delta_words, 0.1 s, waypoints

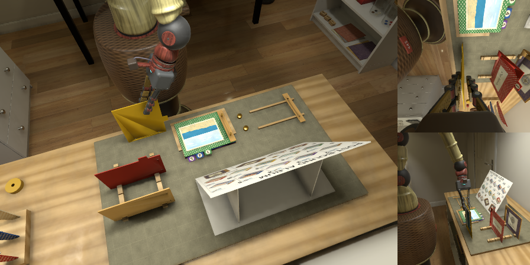R -195 646 495, -43 89 -14, 32 1 -95, 14. Base. Camera 831, -3 85 52, 100 4 0

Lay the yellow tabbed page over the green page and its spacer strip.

R left 10 up 3 near 5 tipaway 4 tipright 14 B500499500
